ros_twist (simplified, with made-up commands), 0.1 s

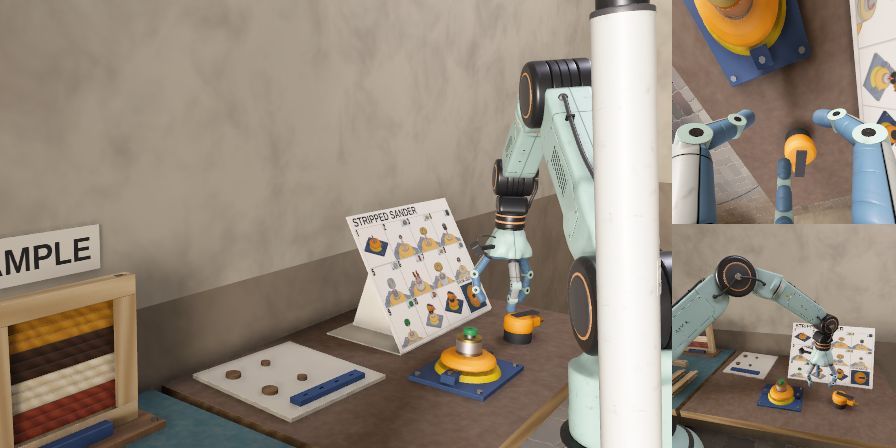R 324 -482 963, -1 0 -100, 63 -77 0, 74, tips 0 -45 146, 39 22 146, -39 23 146. Base. Camera -204 850 1365, 57 -80 -18, -81 -59 3

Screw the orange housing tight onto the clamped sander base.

twist: {linear: {x: 0.001, y: -0.107, z: -0.017}, angular: {x: -0.01, y: -0.01, z: 1.71}}
gripper: {position: 0.074}
thumb: {thumb_x: 0.000, thumb_y: 0.000, thumb_z: 0.000}
index: {index_x: 0.000, index_y: 0.000, index_z: 0.000}
middle: {middle_x: 0.000, middle_y: 0.000, middle_z: 0.000}
cmd_vel: {linear: {x: 0.000, y: 0.000}, angular: {z: 0.00}}
